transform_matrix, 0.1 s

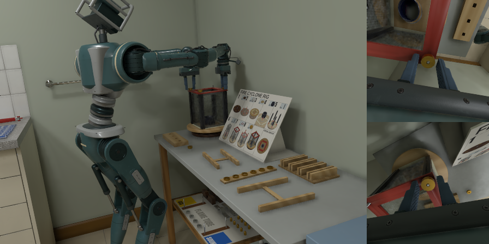R 629 -209 1026, 0 1 -100, -52 -86 0, 35. L 542 -15 1026, 0 0 -100, -92 40 0, 35. Base. Camera -680 -1391 1251, 62 75 -23, 75 -65 -8
right matrix: 0.857 -0.516 0.000 0.629 -0.516 -0.857 0.006 -0.209 -0.003 -0.005 -1.000 1.026; gripper: 0.035
left matrix: -0.399 -0.917 -0.004 0.542 -0.917 0.399 0.003 -0.015 -0.001 0.004 -1.000 1.026; gripper: 0.035
base: 0.000 0.000 0.000

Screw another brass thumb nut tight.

right matrix: 0.997 -0.071 -0.002 0.629 -0.071 -0.997 0.005 -0.209 -0.003 -0.005 -1.000 1.025; gripper: 0.036
left matrix: 0.069 -0.998 -0.004 0.542 -0.998 -0.069 0.001 -0.015 -0.001 0.004 -1.000 1.025
